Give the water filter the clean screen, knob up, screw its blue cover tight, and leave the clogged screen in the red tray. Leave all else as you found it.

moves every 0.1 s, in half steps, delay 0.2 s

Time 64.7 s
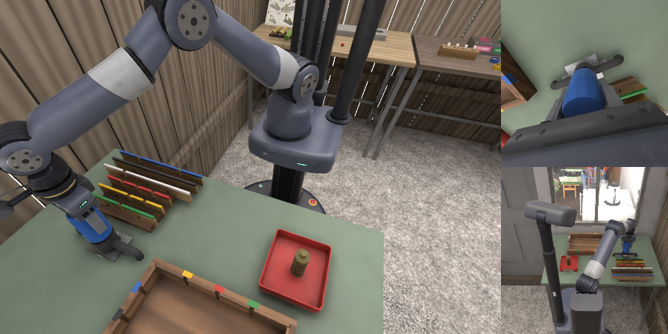C546 R412623324500600500421500561055e474529369

hold
R500504500498500501512
hold
hold
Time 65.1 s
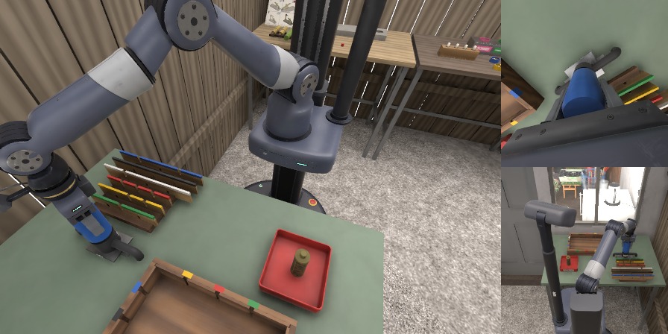C546 R412623324500600500424500565055e474529369

hold
R501500502500492500500
R501500502500450500500
R500500500500406500500
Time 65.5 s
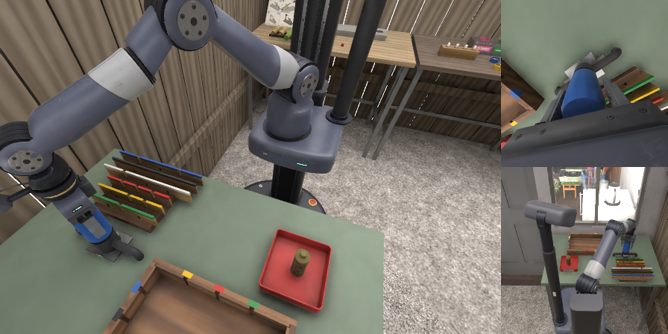C546 R412623324500600500424500565067e473529369

R502502499500386500500
R502502499500382500500
R500502500499380503500
R501500502499382503500
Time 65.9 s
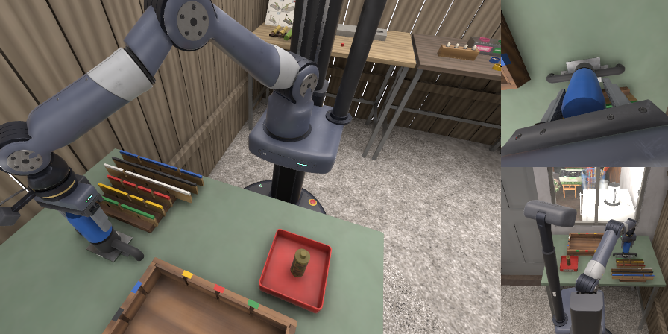C546 R412623324500600500400500500067e473530369

R501500502500384500500
R500502500500382500500
R500502500500382500500
R503500501500380500500
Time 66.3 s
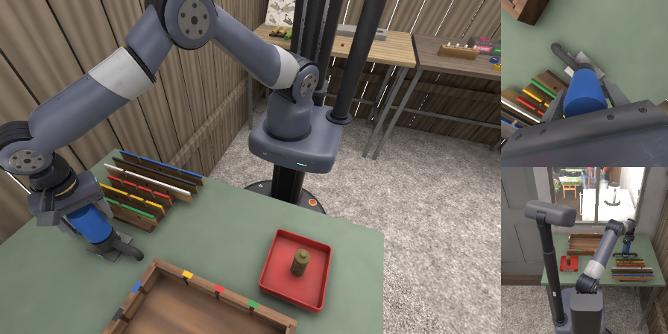C546 R412623324500600500445500416067e473529369

R501500502500382500500
R501502502501380502500
R500502500501382502500
R502500499500384500500
